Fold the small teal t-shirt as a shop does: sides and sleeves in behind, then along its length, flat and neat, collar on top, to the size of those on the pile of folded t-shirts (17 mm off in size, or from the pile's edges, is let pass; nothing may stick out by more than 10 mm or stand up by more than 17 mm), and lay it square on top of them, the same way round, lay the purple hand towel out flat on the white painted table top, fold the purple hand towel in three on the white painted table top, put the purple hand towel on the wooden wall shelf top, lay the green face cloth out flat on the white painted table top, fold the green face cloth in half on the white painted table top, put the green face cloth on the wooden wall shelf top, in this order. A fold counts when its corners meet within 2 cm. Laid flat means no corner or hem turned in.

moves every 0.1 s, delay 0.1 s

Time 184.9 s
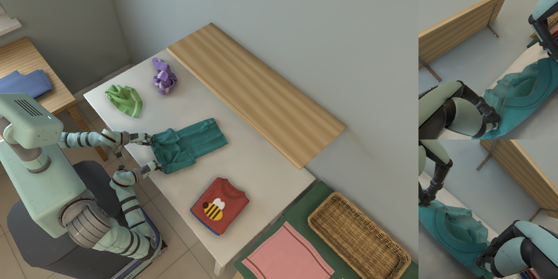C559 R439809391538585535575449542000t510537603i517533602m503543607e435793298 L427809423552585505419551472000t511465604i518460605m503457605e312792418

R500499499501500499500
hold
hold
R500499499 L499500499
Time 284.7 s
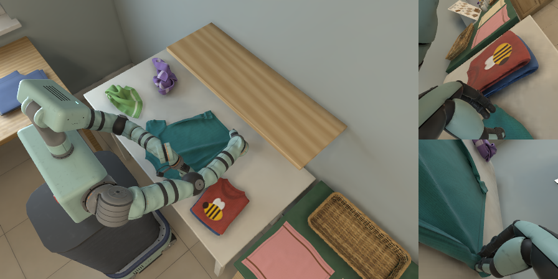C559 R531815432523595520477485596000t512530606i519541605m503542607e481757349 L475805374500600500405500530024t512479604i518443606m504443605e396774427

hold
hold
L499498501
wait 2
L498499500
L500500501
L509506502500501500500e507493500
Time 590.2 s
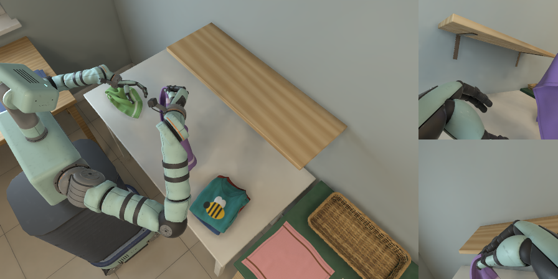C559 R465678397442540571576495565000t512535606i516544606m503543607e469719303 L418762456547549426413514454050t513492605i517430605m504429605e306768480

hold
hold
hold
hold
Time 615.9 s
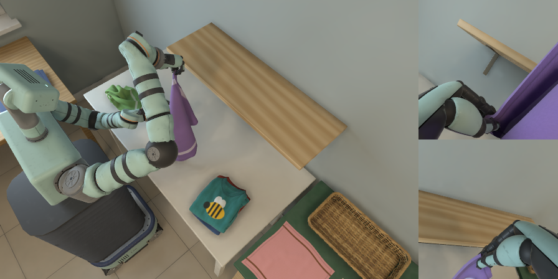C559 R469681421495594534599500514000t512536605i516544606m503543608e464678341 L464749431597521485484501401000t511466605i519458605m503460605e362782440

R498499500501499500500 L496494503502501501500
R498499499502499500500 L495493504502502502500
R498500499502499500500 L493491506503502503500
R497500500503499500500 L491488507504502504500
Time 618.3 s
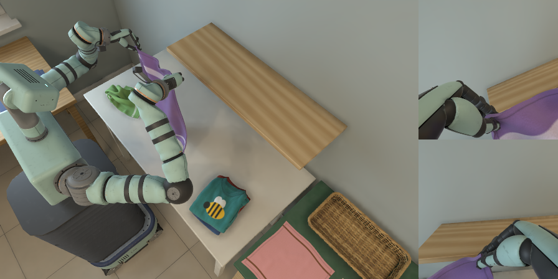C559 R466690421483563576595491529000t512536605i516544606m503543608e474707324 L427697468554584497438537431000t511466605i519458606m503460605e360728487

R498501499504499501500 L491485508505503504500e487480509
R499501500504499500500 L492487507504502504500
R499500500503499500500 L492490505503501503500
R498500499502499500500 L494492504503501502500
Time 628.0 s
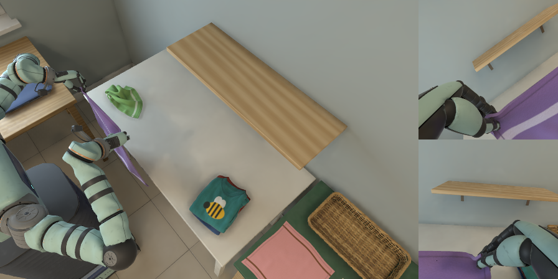C559 R421717376480578560595500531000t512536605i516544606m503543608e437709279 L378717428530595496427521435000t512466605i519458606m503460605e309720464

R500525500499500499500 L500525500500500503500e501523499
R500525500 L500526500499499503500e501524498
R501525500499500500500 L501525501499500502500
R502524500 L502524501
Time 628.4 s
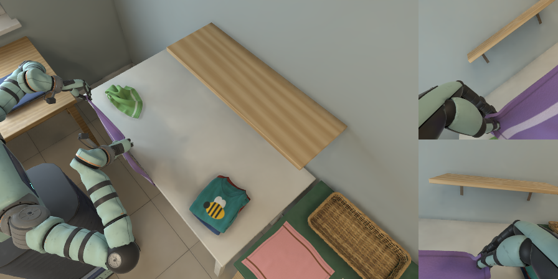C559 R422729377481579559595500531000t512536605i516544606m503543608e437716278 L379729428527596496426517435000t512466605i519458606m503460605e309730464

R503524502 L503524502500500501500
R505524503500501499500 L505523503500500502500e502531492
R506524504 L506524505
R508524505 L508524506501501501500
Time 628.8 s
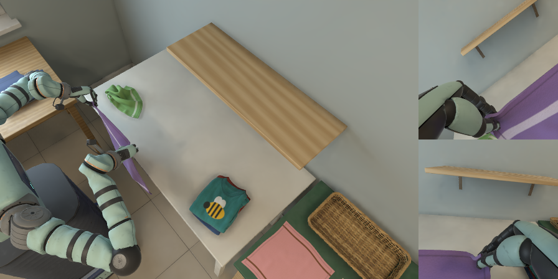C559 R424741378482579559595500530000t512536605i516544606m503543608e437724278 L381741430525597495426516435000t512466605i519458606m503460605e309744460

R509523507 L509523506501501501500
R510522507500501500500 L509523507e500532485
R510522507 L510522508500500501500e499530485
R511522508 L511522509
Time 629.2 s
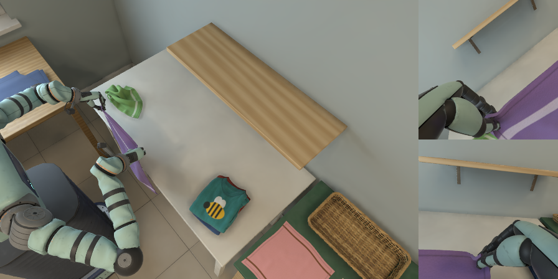C559 R429752382482579559596500530000t512536605i516544606m503543608e436733279 L386752433523597495425514436000t512466605i519458606m503460605e309757454

R511521509 L511522509501501500500
R510521509 L510521509501501500500
R511520509500501500500 L510520509501500501500
R511520508 L511520508501500501500
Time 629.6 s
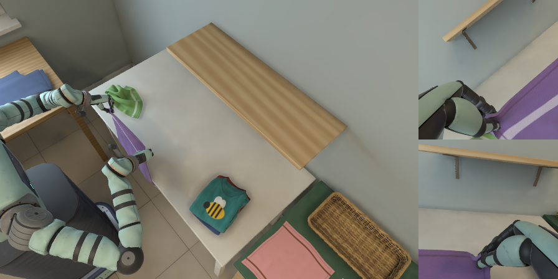C559 R434762386482579559596501529000t512536605i516544606m503543608e435741281 L391762437521598496424514436000t512466605i519458606m503460605e308764450

R511519509 L511519509501500501500
R511519510 L511518510501500502500
R512519510500501499500 L512518511
R513519510 L513518511501500501500
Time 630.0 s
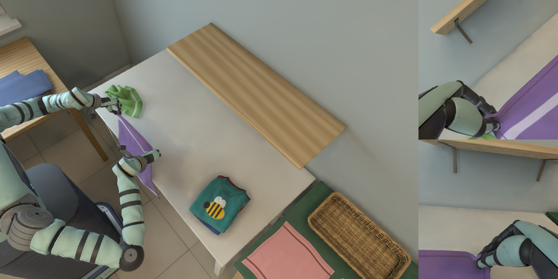C559 R440771390482579559596500528000t512536605i516544606m503543608e434747284 L397771442518598497424512437000t512466605i519458606m503460605e308766448

R514518511 L514518511501500502500
R514517512 L514518512
R514517512 L515516513501499501500
R515516512 L515515513501499501500
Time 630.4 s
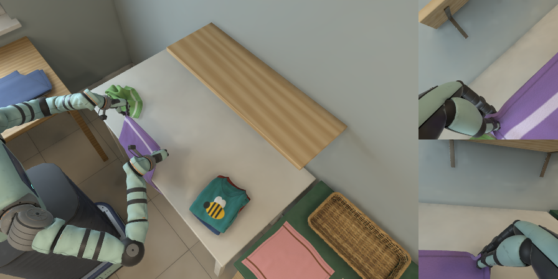C559 R446780396482579559596500528000t512536605i516544606m503543608e432752289 L404780448515599498423510436000t512466605i519458606m503460605e311767447

R515515512500501500500 L515515512501500501500
R515515512 L515515513501500502500
R515514513 L516513513
R516512513 L516512513500500501500
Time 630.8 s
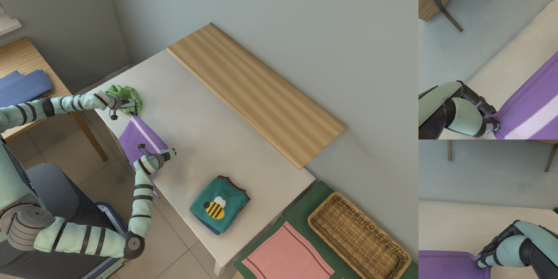C559 R454788402482579559596501528000t512536605i516544606m503543608e431755295 L411788453512599499423508436000t512466605i519458606m503460605e315765446

R516511513501501499500 L516512514499500502500
R517512514 L517511515498500502500
R518511514500501500500 L517510515498500501500
R516509513 L516509514499499501500
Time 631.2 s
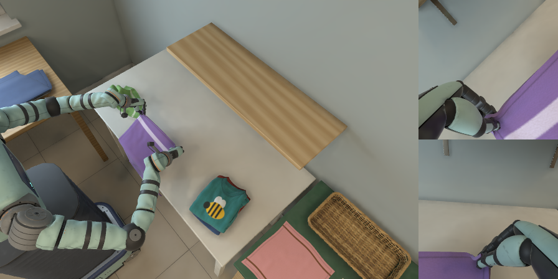C559 R461794408483579559596501527000t512536605i516544606m503543608e431757303 L418794460508600496423504437000t512466605i519458606m503460605e322762444

R509504508500501499500 L510504509
R503499502
hold
hold
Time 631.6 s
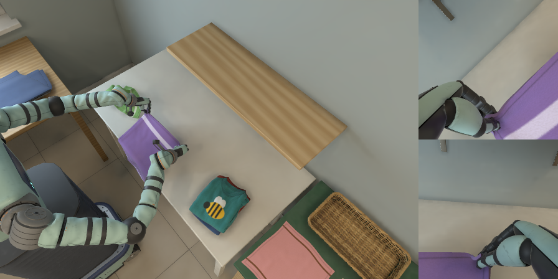C559 R464796410484579559596500526000t512536605i516544606m503543608e430757306 L421796462508600496423503436000t512466605i519458606m503460605e325761444

hold
hold
R500498500
L500498500
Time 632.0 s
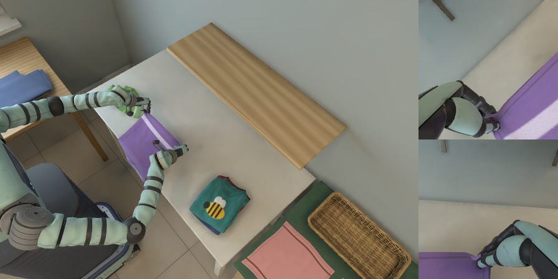C559 R464796411484579559596500526000t512536605i516544606m503543608e430757306 L421796462508600496423503436000t512466605i519458606m503460605e325761444

R500498499
L499498500
hold
hold
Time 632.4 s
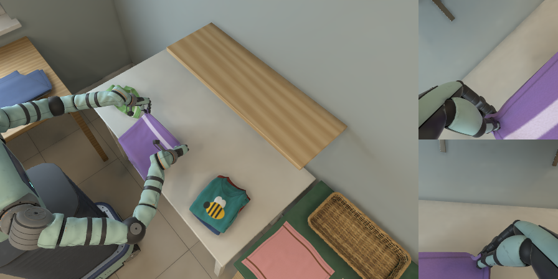C559 R464796410484579559596500526000t512536605i516544606m503543608e430757306 L421795462508600496423503436000t512466605i519458606m503460605e326761444

hold
hold
hold
R506503505 L506503506499500501500
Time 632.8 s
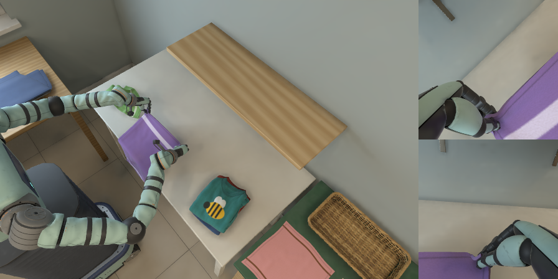C559 R464796410484579559596500526000t512536605i516544606m503543608e430757306 L421795462508600496423503436000t512466605i519458606m503460605e326761444

R513507511500501500500 L513507512498500502500
R513506511 L514506512
R510504508 L510504508499500501500
L504500504
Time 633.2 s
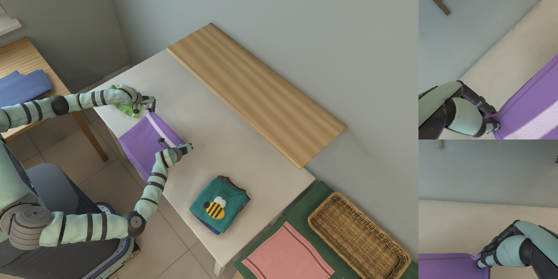C559 R470799415484579559597500526000t512536605i516544606m503543608e430756313 L427799467505600493423499436000t512466605i519458606m503460605e333756441

R500497500
hold
hold
hold
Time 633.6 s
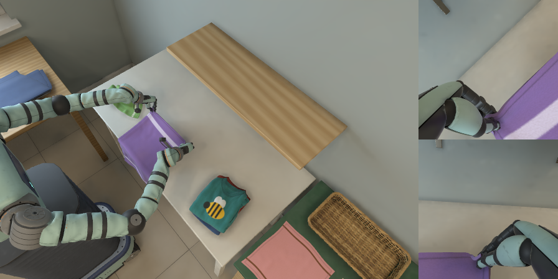C559 R470799415484579559597500525000t512536605i516544606m503543608e430756313 L427799467505600493423500436000t512466605i519458606m503460605e333756441

hold
hold
hold
hold
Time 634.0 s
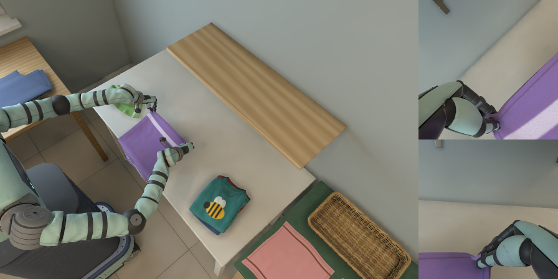C559 R470799415484579559597500525000t512536605i516544606m503543608e430756313 L427799467505600493423500436000t512466605i519458606m503460605e333756441

hold
hold
hold
hold
hold
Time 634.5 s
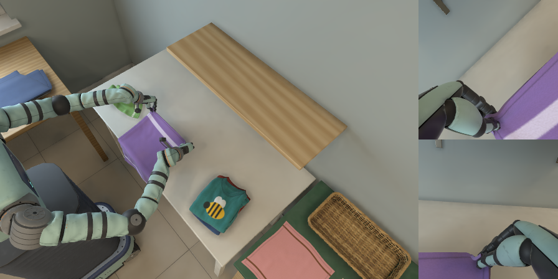C559 R470799415484579559597500525000t512536605i516544606m503543608e430756313 L427799467505600493423500436000t512466605i519458606m503460605e333756441

hold
hold
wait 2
B501500500
B507500500
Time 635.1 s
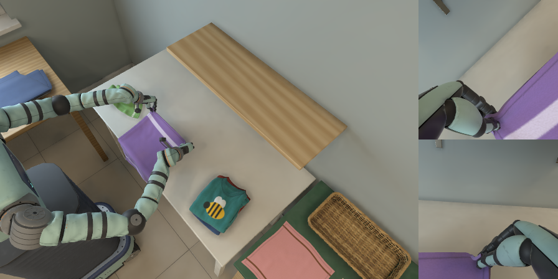C559 R470799415484579559597500525000t512536605i516544606m503543608e430756313 L427799467505600493423500436000t512466605i519458606m503460605e334756441

B517500500
B528500500
B537500500
B545500500
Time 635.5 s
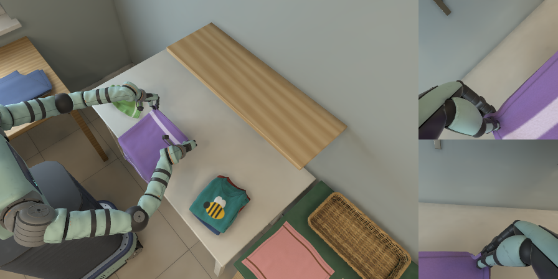C559 R477798421485579559597500525000t512536605i516544606m503543608e438756321 L434798472506600493423500436000t512466605i519458606m503460605e343755448

B551500500
R499498499 L498498500 B555500500
B557500500
B556500500
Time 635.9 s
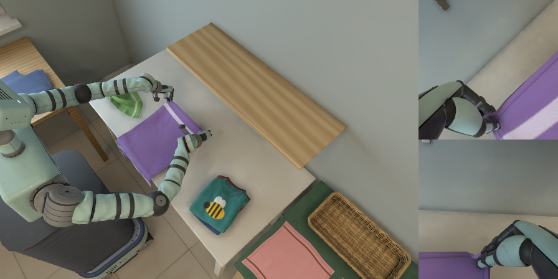C559 R495799436484579559597500525000t512536605i516544606m503543608e457756336 L452799488505600493423500436000t512466605i519458606m503460605e361756463

B553499500
B549499500
B542500500
B534500500
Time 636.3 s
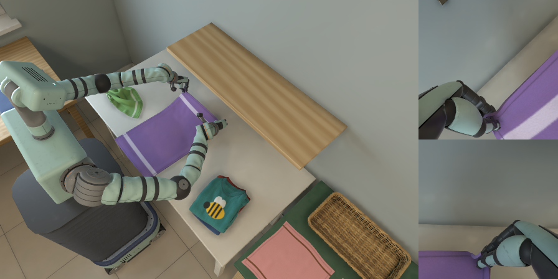C559 R513799450484579559597500525000t512536605i516544606m503543608e473756349 L470799502505600493423499436000t512466605i519457606m503460605e377756477

B524500500
B513500500
hold
hold
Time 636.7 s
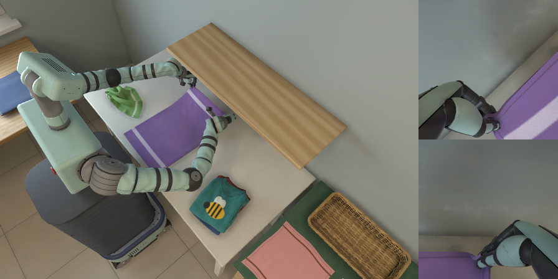C559 R520799456484579559597500525000t512536605i516544606m503543608e479756353 L477799508505600493423499436000t512466605i519458606m503460605e382756482

hold
hold
hold
hold
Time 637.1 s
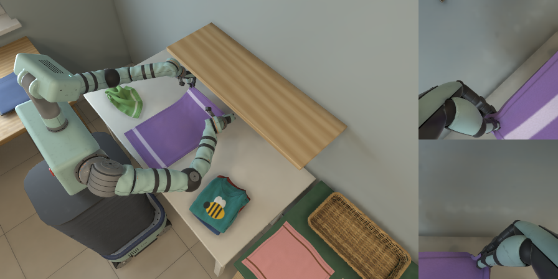C559 R519799455484579559597500525000t512536605i516544606m503543608e479756353 L476799507505600493423500436000t512466605i519458606m503460605e383756481

hold
hold
hold
hold
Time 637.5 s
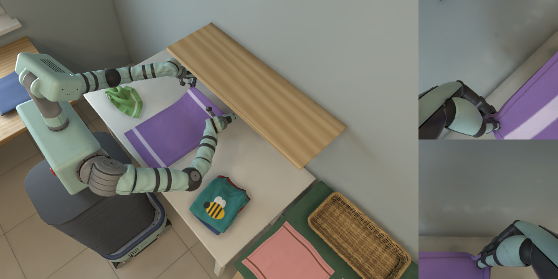C559 R519799456484579559597500525000t512536605i516544606m503543608e479756353 L476799507505600493423500436000t512466605i519458606m503460605e382756481

R499499500 L499499500
R499504500e492519505 L499505499e504510494
R499512500e485540507 L499512499e506525490
R499516499e482549509 L499516499e506534489
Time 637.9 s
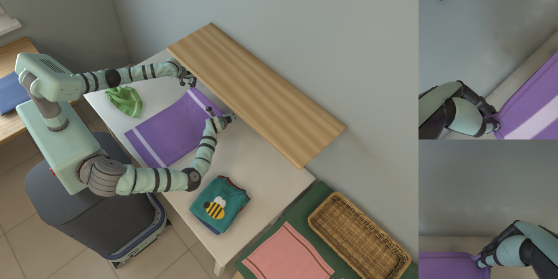C559 R519801456484579559597500526000t512536605i516544606m503543608e475765354 L476801507505600493423500436000t512466605i519458606m503460605e383761479

R499512500e482544510 L499512500e507531489
R500503499e482530512 L498503500e506519488
R499497499e487514509 L498496499e505506491
hold
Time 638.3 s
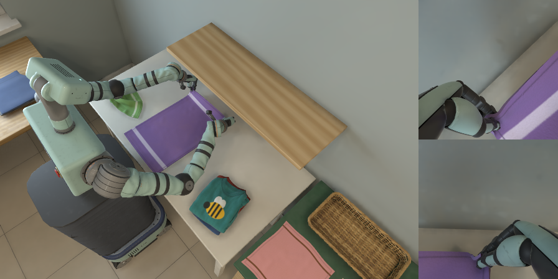C559 R520805456484579559597500526000t512536605i516544606m503543608e468779358 L477805508506600492423499436000t512466605i519457606m503460605e385771475

hold
hold
hold
hold
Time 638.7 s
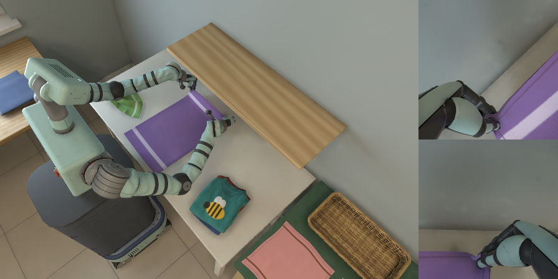C559 R519805456484579559597500525000t512536605i516544606m503543608e468779358 L476805507505600493423500436000t512466605i519457606m503460605e385771475

hold
hold
R501501500 L501501501
R503504502 L503505504
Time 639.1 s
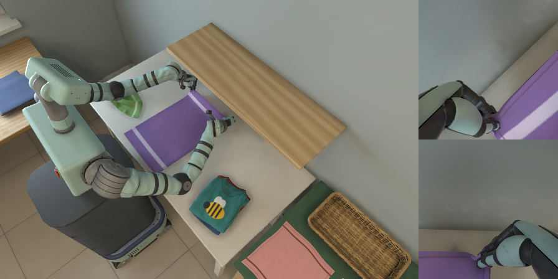C559 R520806456484579559597500525000t512536605i516544606m503543608e468778358 L477806508505600493423500436000t512466605i519457606m503460605e385770475

R506508505 L505509505
R507512506 L507512506
R507513505 L507513506
R506512504 L505512505
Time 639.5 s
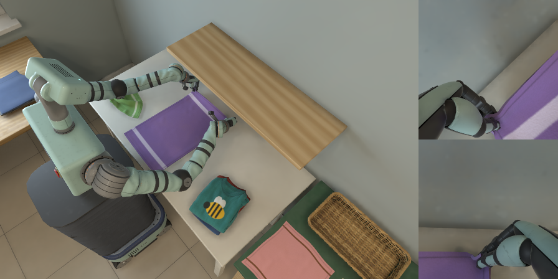C559 R523811458484579559597500526000t512536605i516544606m503543608e468777362 L480811510505600493423499436000t512466605i519457606m503460605e389766474

R504510503 L503510503
R503507502 L501507502
R501503501 L500502501
hold
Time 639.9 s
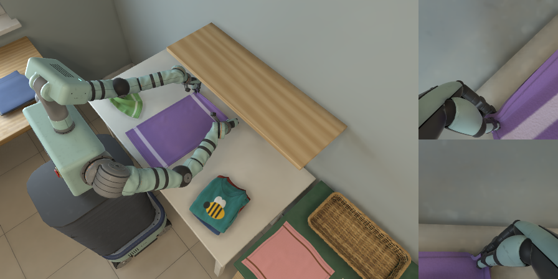C559 R525815460484579559597500526000t512536605i516544606m503542607e468775365 L482815512505600493423500436000t512466605i519457606m503460605e392763473

hold
hold
R499498500t502519494i501490496m501493496 L499497500t503485494i498511495m501503498
R500497500t501502499i502503500m500505499 L499496500t502499499i499497500m500491501
R500496501t501487500i501516501m500517499 L499496500t501516500i500483501m500482501
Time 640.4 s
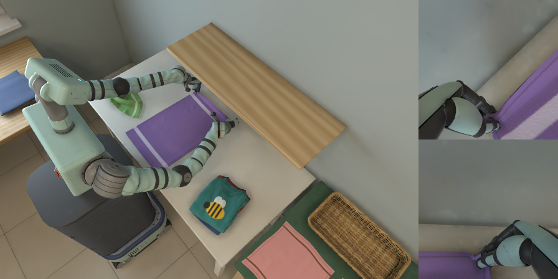C559 R525815460484579559597500525000t513536605i518545606m502544608e468775366 L482815512505600493423500436000t512466605i519456606m503459605e393763473

R500496501t500477500i500519500m500519499 L500495500t501522500i500477500m500478501
R500496500t500476498i499520498m501516498 Lt500523500i499479499m501483500
R499496500t500484498i500511498m501511498 L499496499t500512500i499489499m501488500
Rt500493499m501506499
